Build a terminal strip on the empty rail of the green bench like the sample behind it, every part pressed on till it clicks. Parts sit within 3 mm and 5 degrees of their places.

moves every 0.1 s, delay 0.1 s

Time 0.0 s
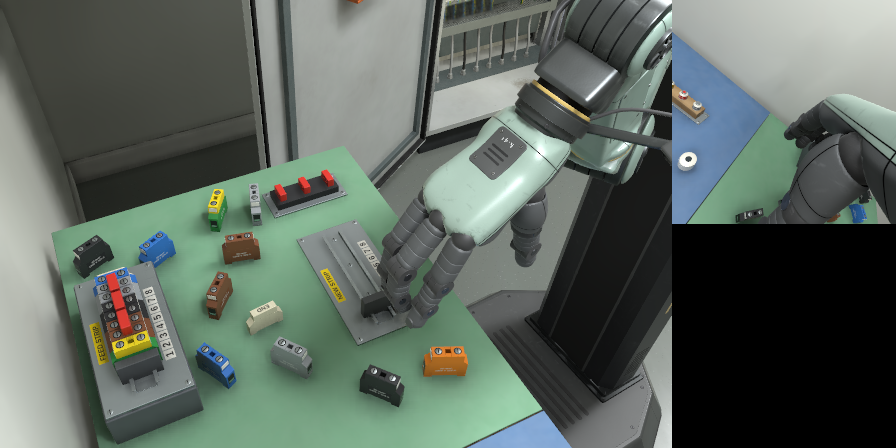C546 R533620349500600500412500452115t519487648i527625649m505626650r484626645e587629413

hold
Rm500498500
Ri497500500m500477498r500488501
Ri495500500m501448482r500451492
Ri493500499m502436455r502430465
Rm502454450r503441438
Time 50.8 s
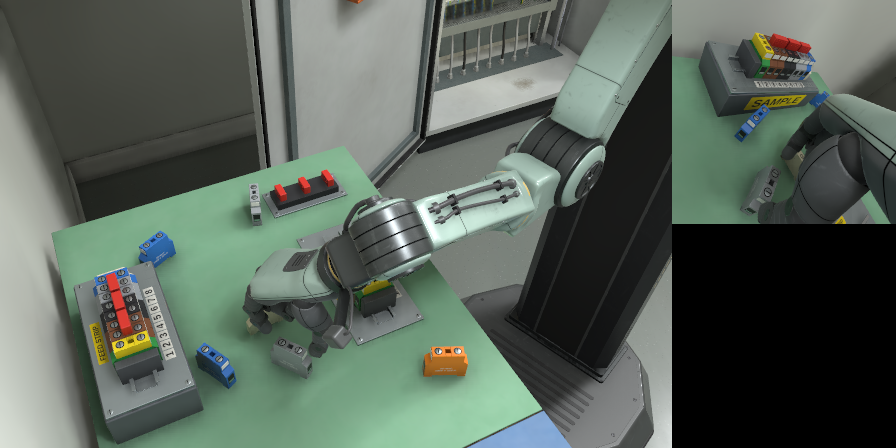C546 R485677373500600500412500548037t519517648i520594650m508552590r486548579e576641417

hold
R500501500t500502500i500499500
R500505500t500503500i500497500m500500499
R500509500t501509499i501491499m500500497r500501498
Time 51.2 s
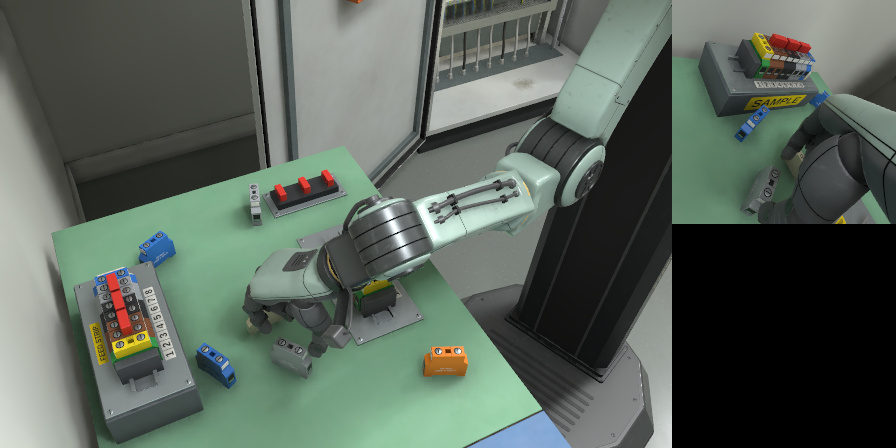C546 R485677373500600500412500548036t519518648i520594650m508552590r486548579e576641417

R500513500t500502500i500498500m499500500r500501500
R500514500t500505500i500494500m499500500
R500510500t499499501i499500501m500500502
R501505501t500503500i500496500
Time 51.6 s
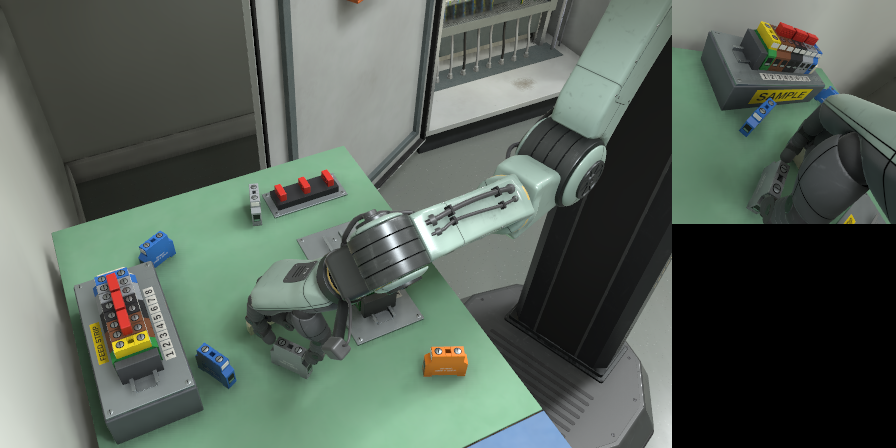C546 R484682372500600500412500548027t520524648i520588650m507552589r486549579e576641418

Rt500504500i500495500r500499501
R500500500
Rt500501500i500497499
Rt501511498i502488497m500500498r500500498
R500498500t501522495i503478494m500499496r500500496
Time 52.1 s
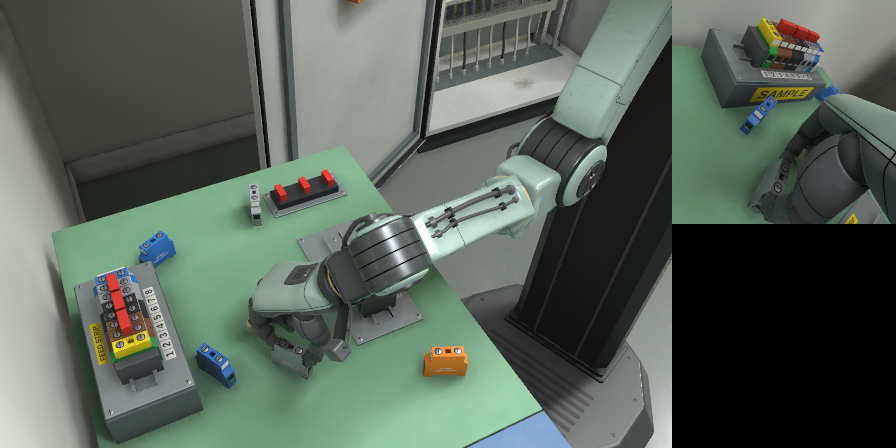C546 R485683373500600500412500548024t520525649i520585650m508552590r486548580e577642418

R500492500t502528492i504473492
R501484501t502527493m500500496r500500496
R504478508500496500500t503528493i504473492m500500496r500500497
R507475516500491500500t503527493m500500496r500500497
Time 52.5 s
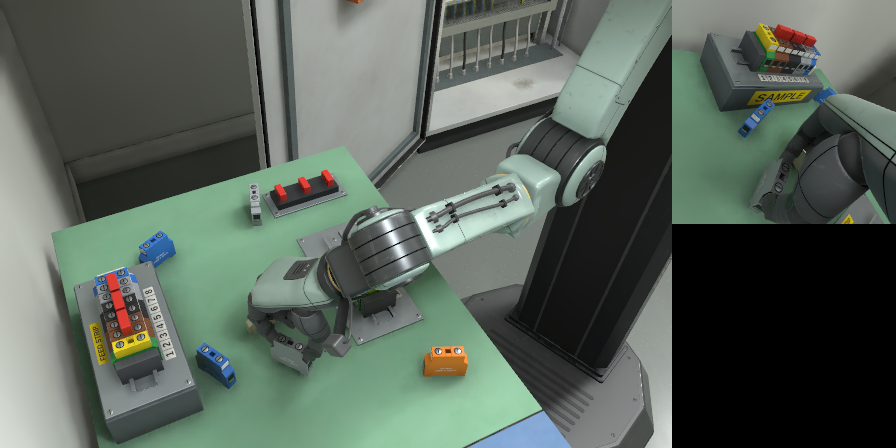C546 R485680373500600500412500548021t519527648i520583650m508551585r486548576e576642418

R511476525500486500500m500500496r500501497
R513478530500483500500
R514484532500482500500t502526493i504475493m500500496r500501497
R514488532500482500500
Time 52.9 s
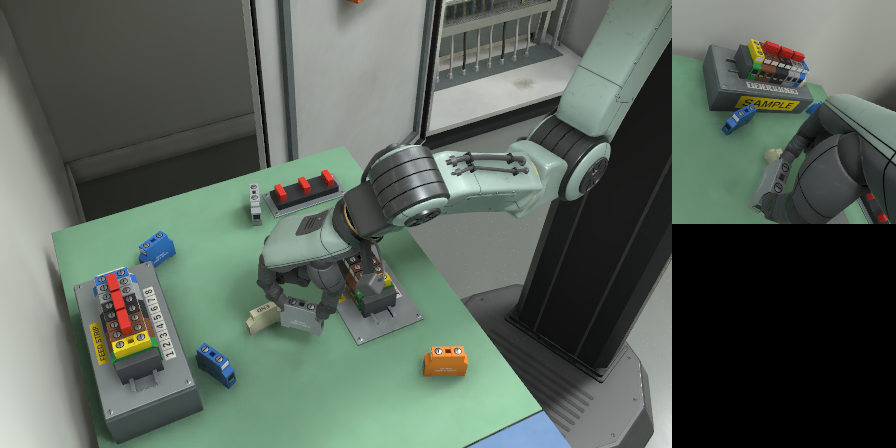C546 R489669383500600500404500530022t519527648i520583650m508552580r486549572e582646426

R514493532501482500500t503525493i504476493m500501497r500501497
R514496531501482500500t503524494
R514497531500482499500m500502499r500501498
R514498532500482499500t502524494m500502499r500502499
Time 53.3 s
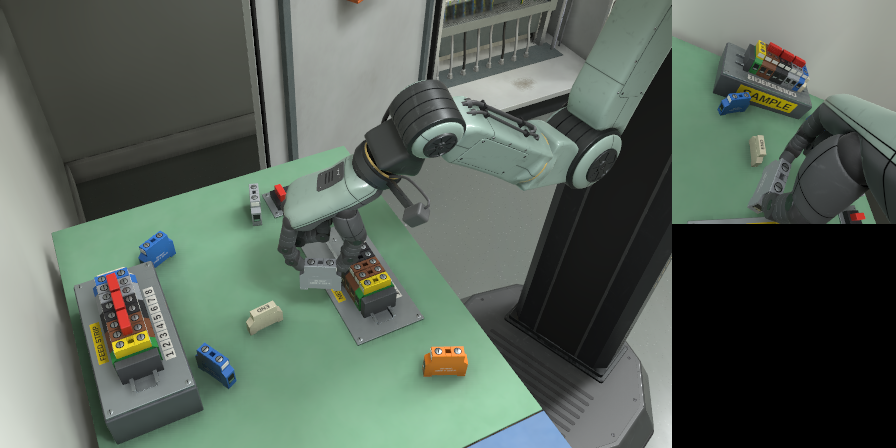C546 R497665398499600500400500498022t520527648i520584650m508553576r486550568e593652440

R514500532500482500500
R514502531500482500500
R512502528501483500500
R510503524501486500500
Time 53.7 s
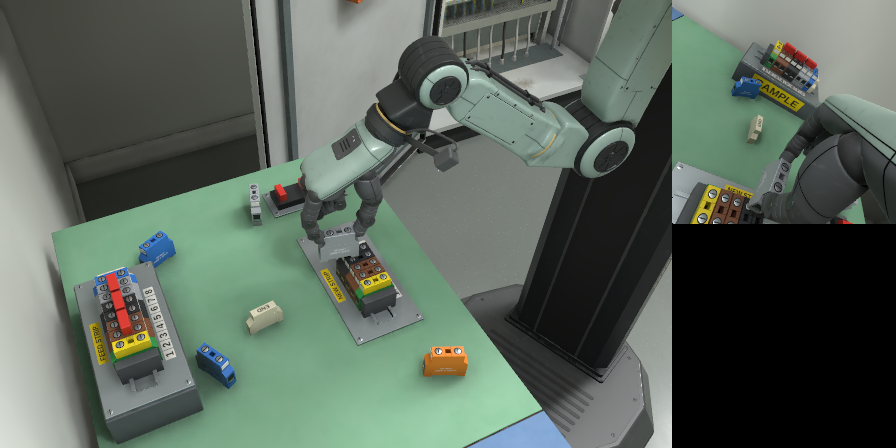C546 R502665411500600500404499474023t520527648i520584650m508554576r486552568e600653446

R508503517500490499500
R505503511500494499500
R502502505
hold
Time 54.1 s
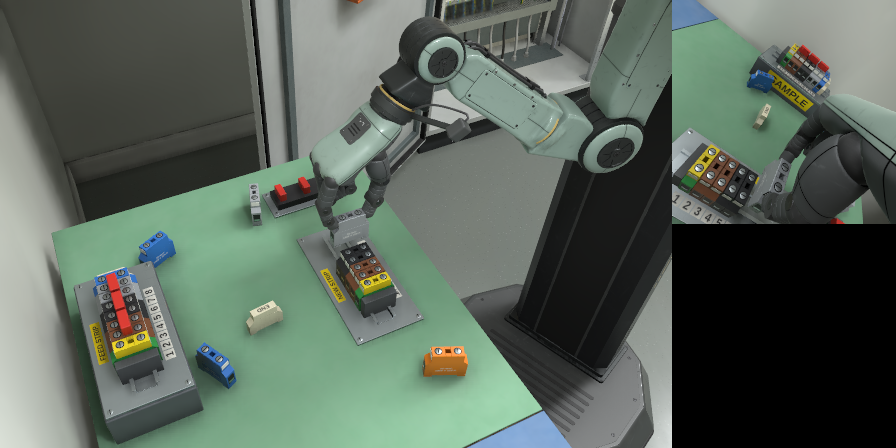C546 R506667419500600500409500458023t520527648i520584650m508554576r486552568e604654449

hold
R497512498502500496500
R495524497504501492500
R495527497504501493500
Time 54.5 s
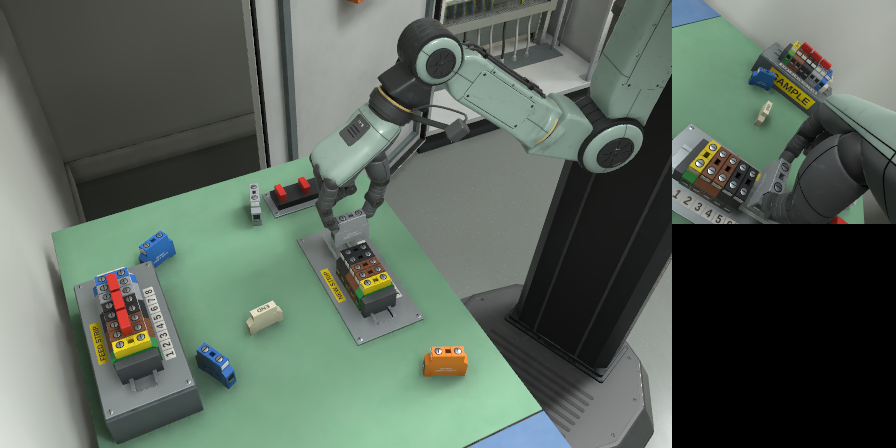C546 R506671419504600502409505458023t520527648i520584650m508554576r486552568e602654448

R496524498502500496500
R499518499501500498500
R501510500
R503504501
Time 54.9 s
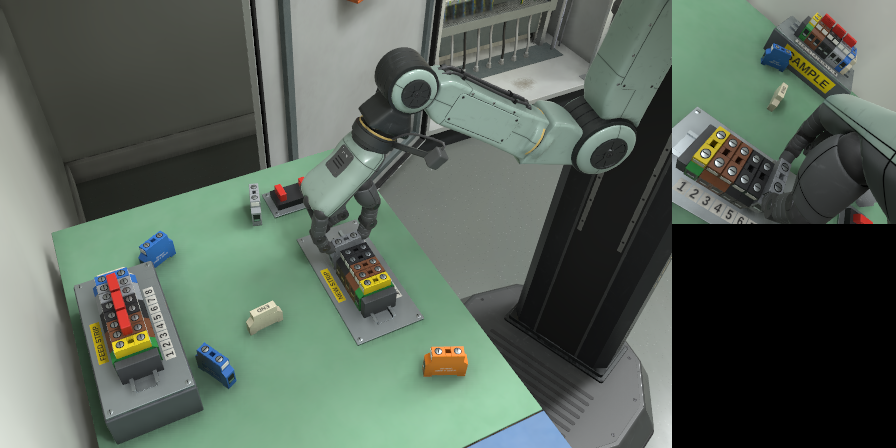C546 R504680418510599505410512459023t520527648i520584650m508554576r486552568e601654448

R504502501500500501500
R504501501498500504500
R505502502497500506500
R505504502497500506500
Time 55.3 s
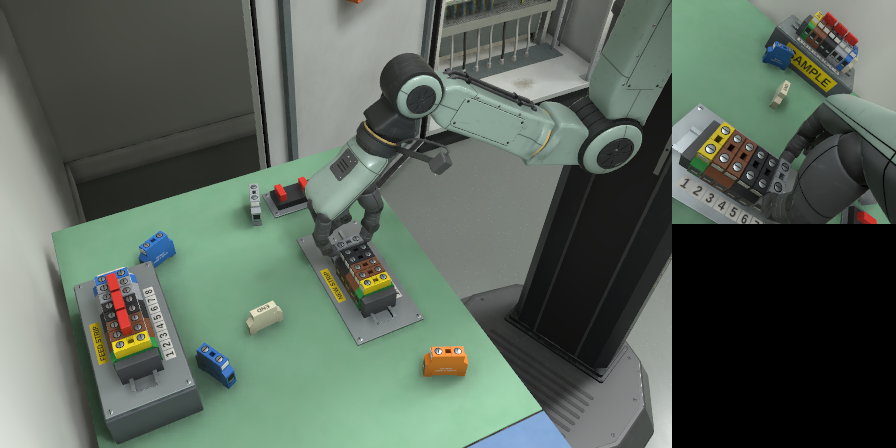C546 R506681418506600503409507459023t520527648i520584650m508554576r486552568e607654449

R503507501498500505500
R501511501
R501515501
R501517500t503527493i504474493
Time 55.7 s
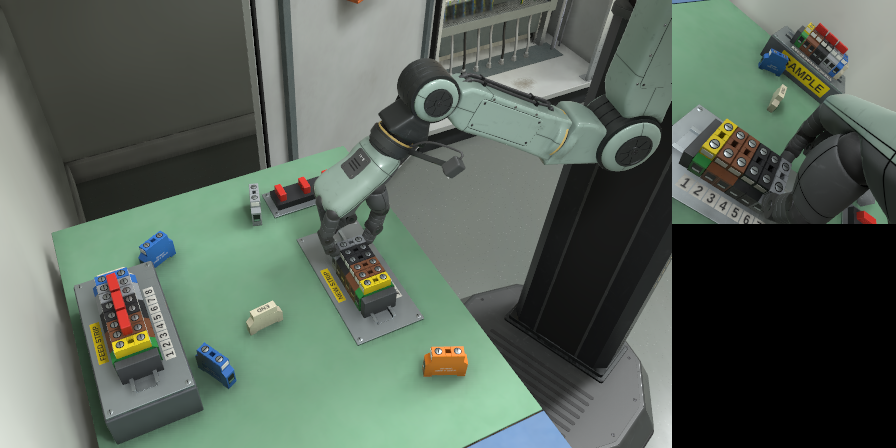C546 R506682419499600501409500458023t520527648i520583649m508554576r486552568e611654450

Rt503530492i505471491
R501510501t503533490i505468489
R501504500t503534490i505467489
R501500500t503533490
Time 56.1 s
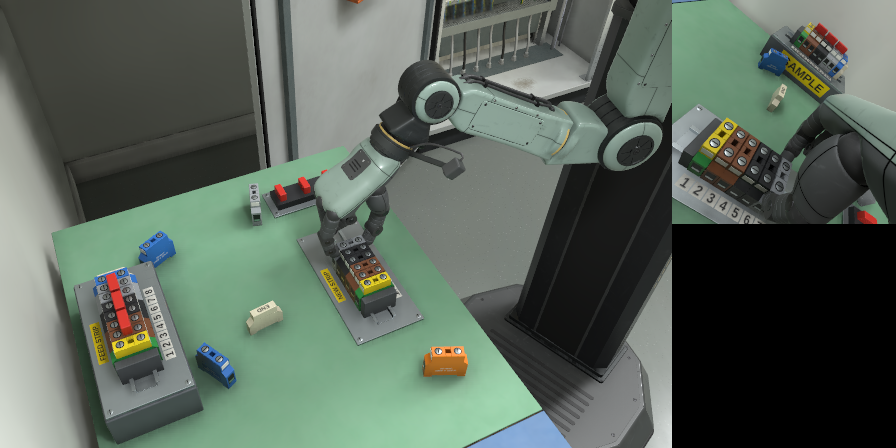C546 R506682419499600501409500459023t519527648i520583649m508554576r486552568e611654450

R501497501i505468489
R501496501t503530492i505470491
Rt503527493i505473492
Rt502524494i504475493
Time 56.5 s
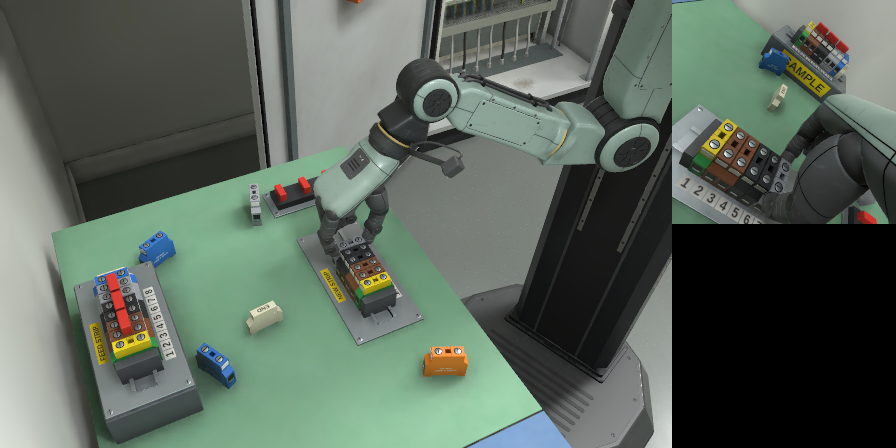C546 R506682419500600501409501459023t520527648i521584650m508554576r486552568e611654450

Rt502520495i503479494
Rt501514497i502485497
R500498500t500505499i501495499
R500499500t500501500i501500500
R501498500t500500499i500501500
R500496500t500499500
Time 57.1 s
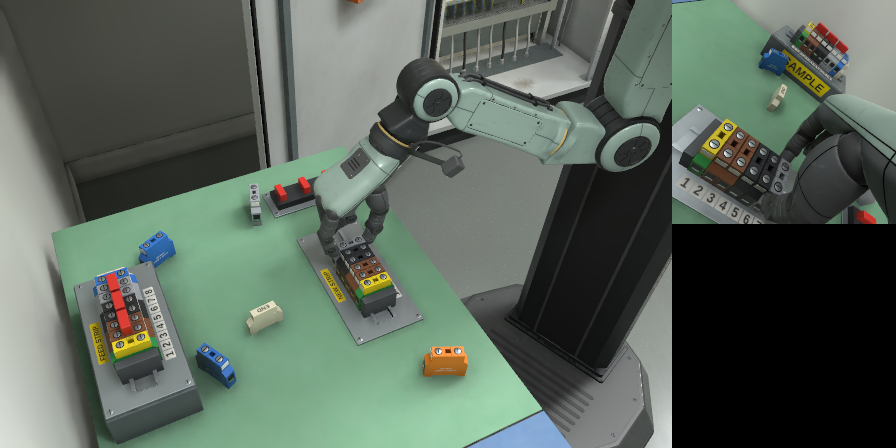C546 R506681419500600501409501459025t520526648i521586650m508554576r486552568e611654450

R500490500i500500499
R500484501500501500500t500497500i500502500
R497485503500504500500t500494500i500506500m500499504r500498503
R494489505500508500500t500492500i499509500m500498508r500497507
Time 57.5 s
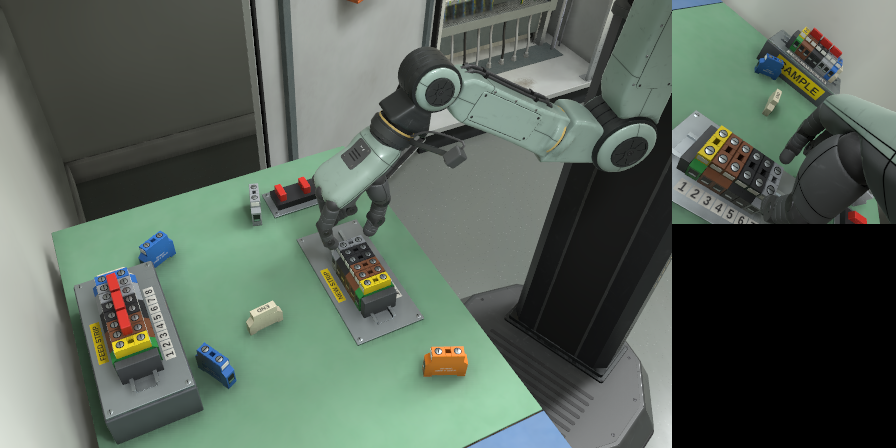C546 R506677419500600501408501460028t519524648i521588650m508554576r486552568e609654450

R490493507500513500500t500495500i499506500m500498509r500497508
R487495509500517500500m500499508r500499507
R486497510500518500500m500500506r500500505
R486498510500518500500r500500503
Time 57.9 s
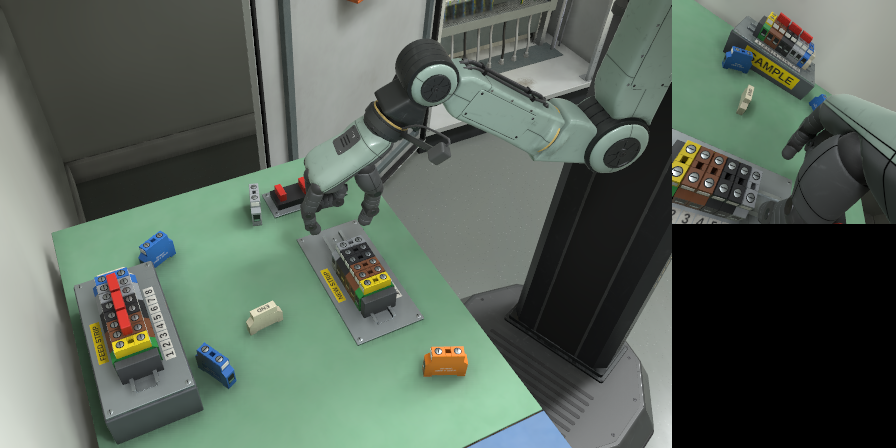C546 R501674423500600501402501480037t519518648i520595650m508552586r486549577e606654449

R486499510500519500500
R487500510500519500500r500500501
R486500510501518501500m500500501
R486500510501518501500
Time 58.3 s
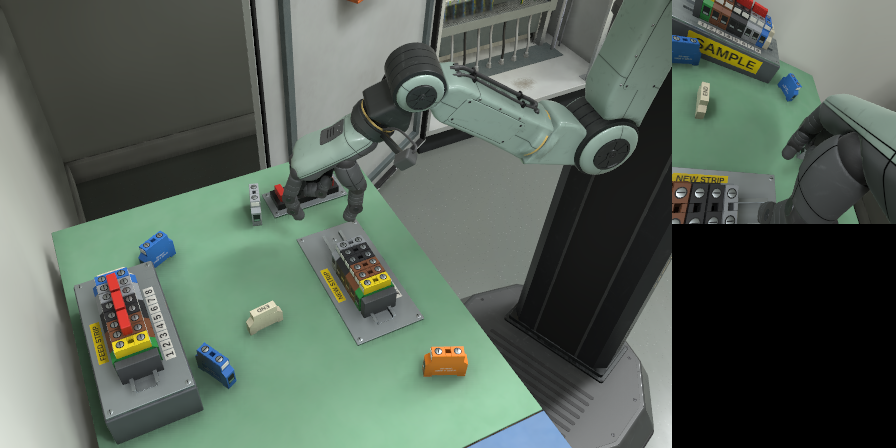C546 R495673428501600500401501513037t520517648i520595650m508552589r486549579e600653447

R487501511500519500500
R487501511500519500500
R486502510501518500500
R486502510501518500500
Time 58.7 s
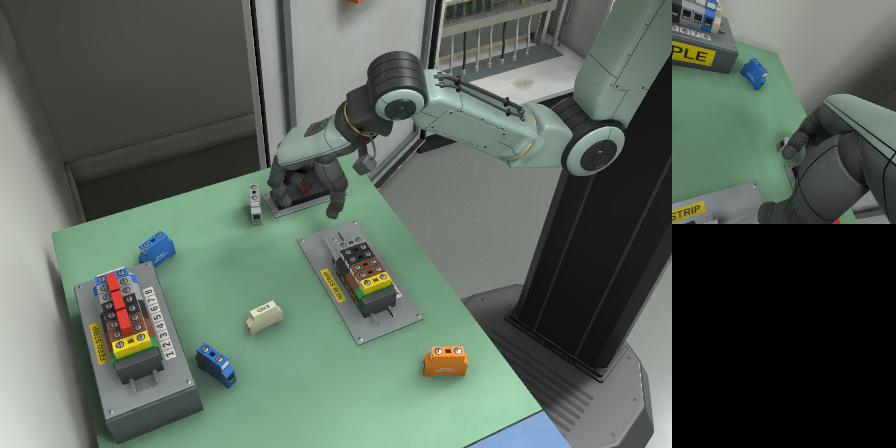C546 R489674432501600500407501537037t519517648i520595650m508552590r486549580e595653445

R486501510500518501500
R486501510500518501500
R487501510501519500500
R487502510501519500500
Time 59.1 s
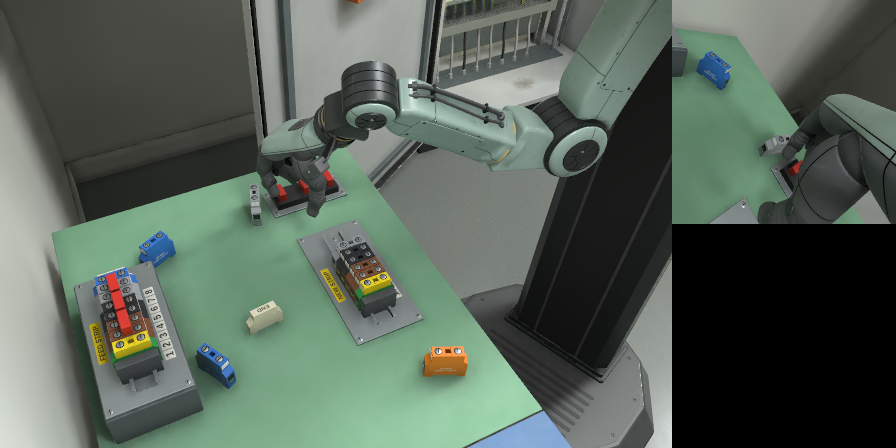C546 R482675437500600500424500565037t519517648i520595650m508552590r486549580e585650442

R486502511500518500500
R486502511500518500500
R486501510501519500500
R486501510501519500500
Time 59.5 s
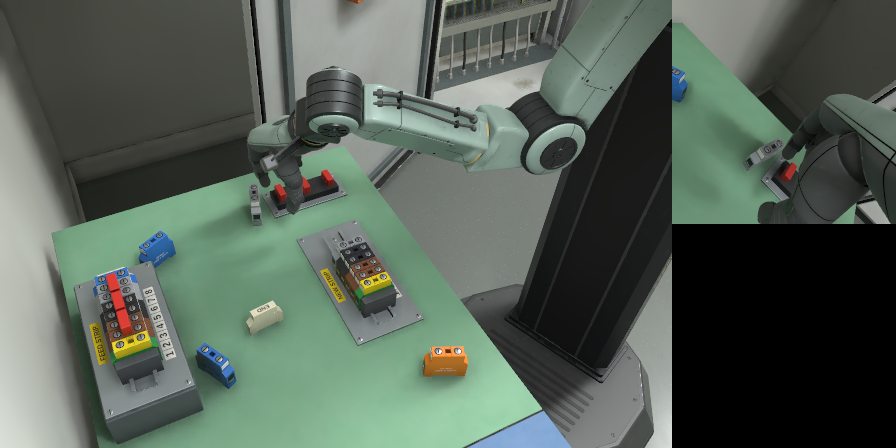C546 R477676442500600500443500582037t519517648i520595650m508552590r486549580e578647441

R486501510500518500500
R487501510500518500500
R487501511501518500500
R487501510501518500500
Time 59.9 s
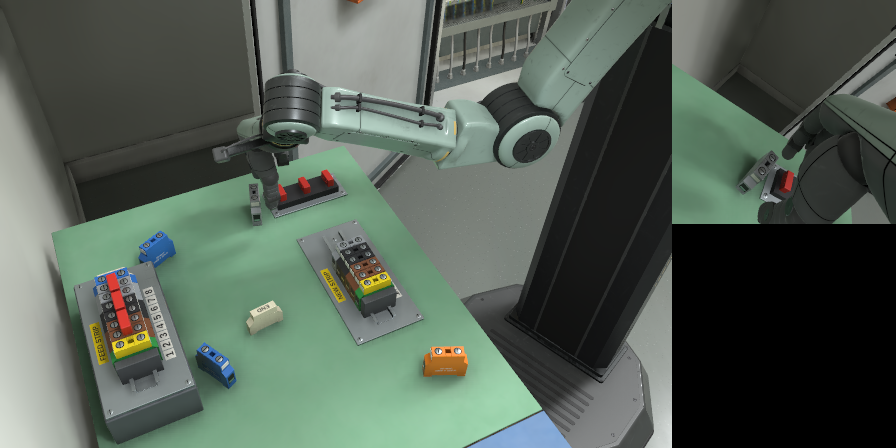C546 R471676446500600500468500595037t519517648i520595650m508552590r486549580e567642439

R489501508500514501500
R493501505500509501500
R497500502500504500500
hold
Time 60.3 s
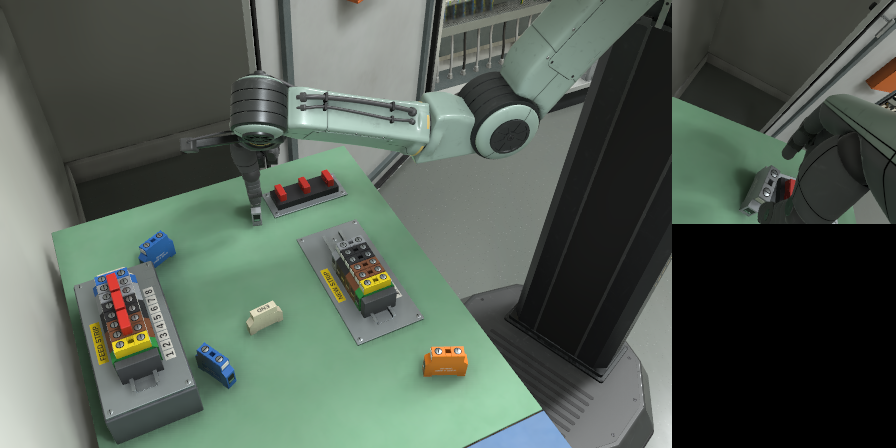C546 R467677449500600500487500599037t519517648i520595650m508552590r486549580e557637438

R501500500500500500500
hold
R500501500t500502500i500498500
R500505500t500503500i500497500m500500499
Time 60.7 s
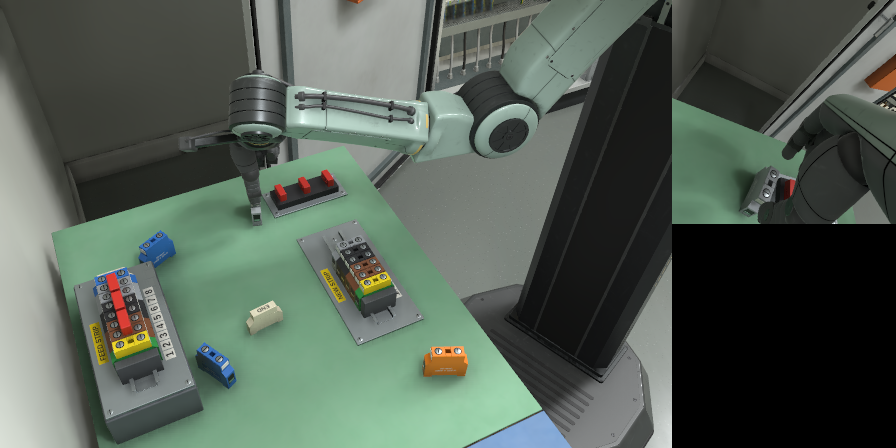C546 R467677449500600500487500599036t519518648i520595650m508552590r486549580e558637438

R500510499t501510499i501491499m500500497r500500497
R501513499t500502500i500498500m499500500r500499500
R500514499t500504500i500495500m499500500
R500510500t500511498i501488498m500500498r500500498
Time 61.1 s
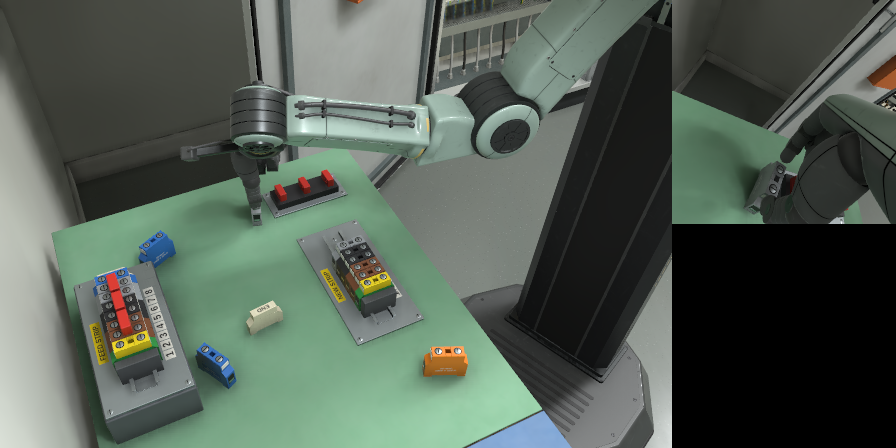C546 R467681449500600500487500599028t520523648i520589650m508552588r486548579e558637438

R500504500t500501500i500498500m500500501r500500501
Rt500499500i499500500
Rt501509499i501490499m500501500r500501500
Rt502521496i503479495m500500496r500500496
Rt502526494i504474493
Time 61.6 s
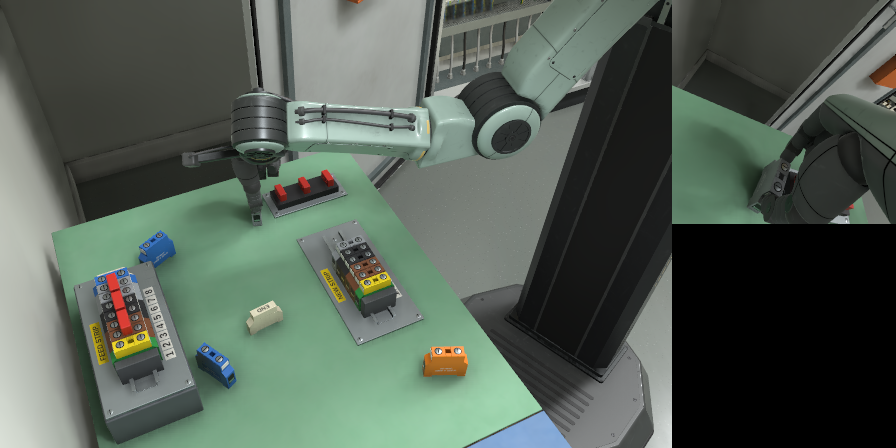C546 R467683449500600500487500599023t520526648i520585650m508552588r486549579e559637438

Rm500500496r500500497
R500496500t502527493i504474492m500500496r500500497
R501491500m500500496r500500497
R503487498500496500500m500500496r500501497
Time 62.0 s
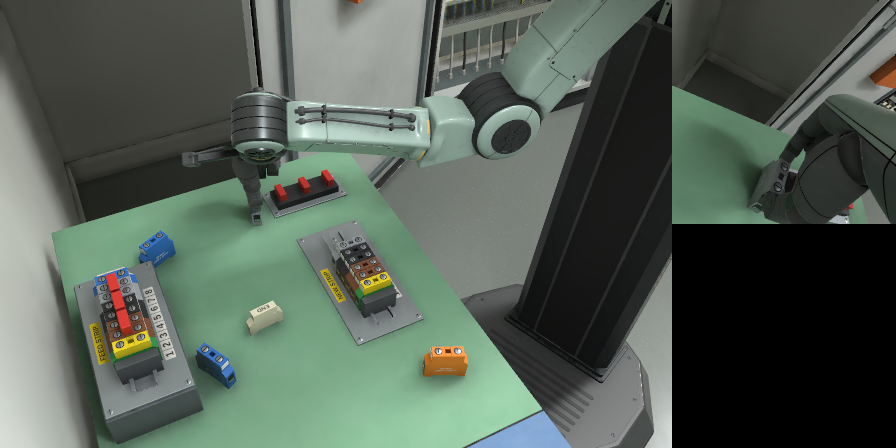C546 R467682449500600500487500599021t520527648i521584650m508552582r486548574e558637438

R506486496500492500500m500500496r500501497
R509485494500487500500
R512485492500483500500m500501497r500501497
R513486491500481500500
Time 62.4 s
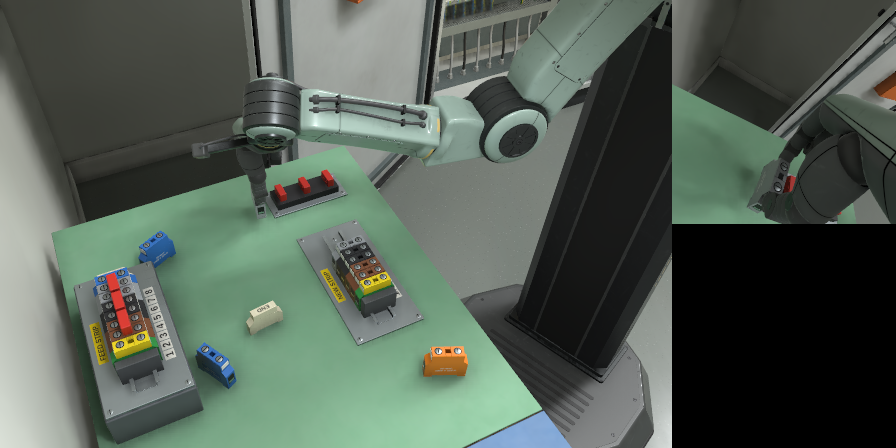C546 R469677447500600500475500597021t520527648i521584650m508552578r486549571e563640438

R514486491500481500500
R513487491500482499500t503527493m500501499r500502498
R513489491500482499500
R513491491500482500500
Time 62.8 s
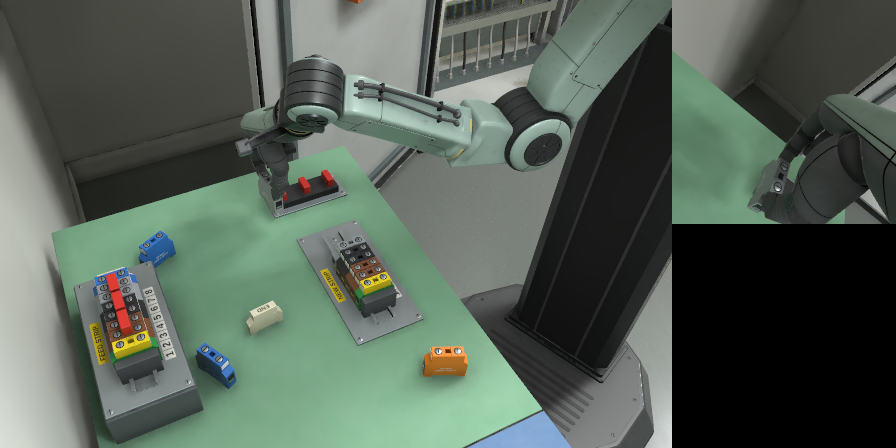C546 R475670443500600500449500586022t520527648i521584650m508553576r486551568e572645439

R513493491500481500500
R513495491500481500500
R513497491500482500500
R513498491500482500500
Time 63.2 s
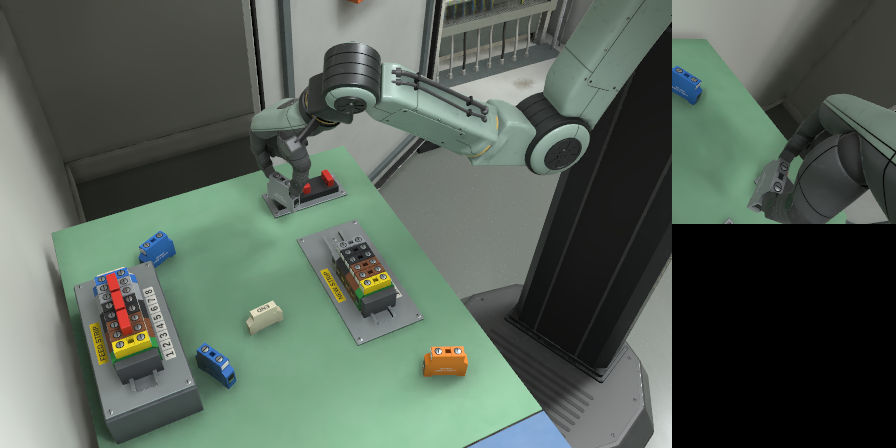C546 R481667439500600501426499567022t520528648i521584650m508554576r486552567e581648441

R513498491499482500500
R513499492499482500500
R514500492500482500500
R513500491500481500500
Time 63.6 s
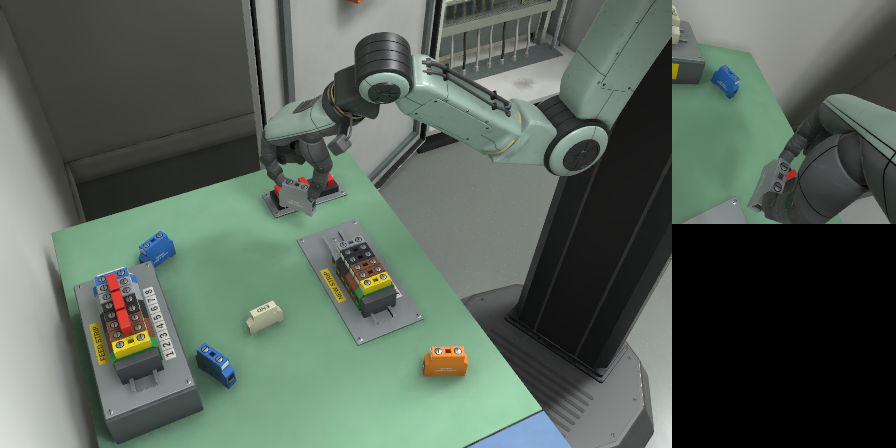C546 R487666435500600501410499544022t520528648i521584650m508554576r486552567e589651444

R513500491500481500500
R513500492499482499500t504527493
R513500491499482500500
R513500491500482500500
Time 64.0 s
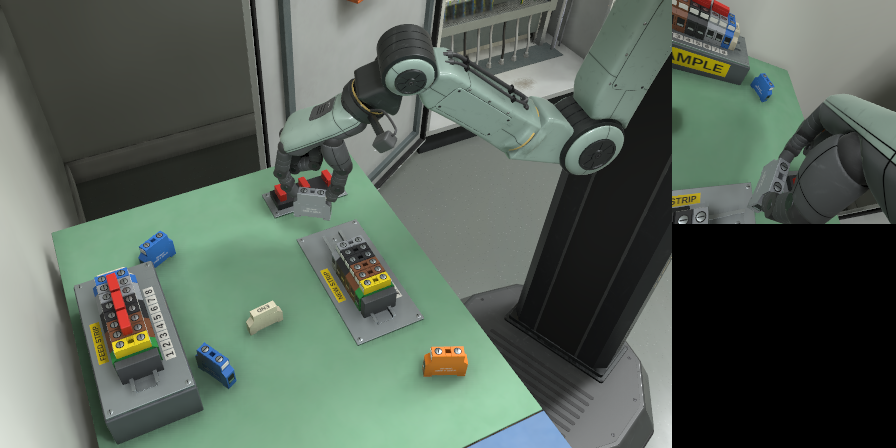C546 R493666431500600501401500513022t520528648i521584650m508554576r486552567e597653447

R513500492500482500500
R513501491499481500500
R513500491499481500500
R513500492500482499500
